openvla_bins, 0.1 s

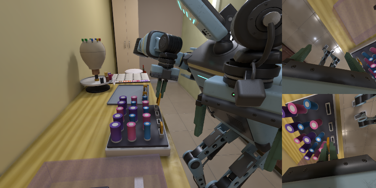R 80 3 615, -16 95 28, 98 13 13, 7. L 169 95 273, 2 93 37, -69 -26 68, 110. Base. Camera 414, -2 -93 -38

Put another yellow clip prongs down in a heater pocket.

130 143 123 128 132 129 0 128 128 128 128 128 128 255 128 128 128
